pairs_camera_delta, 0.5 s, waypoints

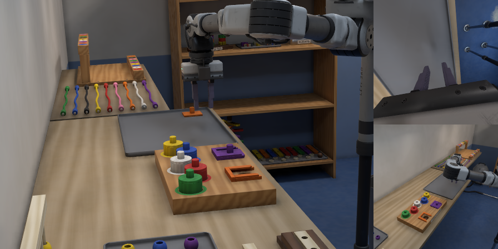R 48 -58 1774, 5 97 24, 99 -9 14, 31. Base. Camera 481, -5 -97 -25

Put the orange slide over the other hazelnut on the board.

position x=-29 y=-33 z=+196 rotation rx=+0.4 ry=+0.3 rz=+0.4 | base forward=+0 left=+0 turn_left=+0.0
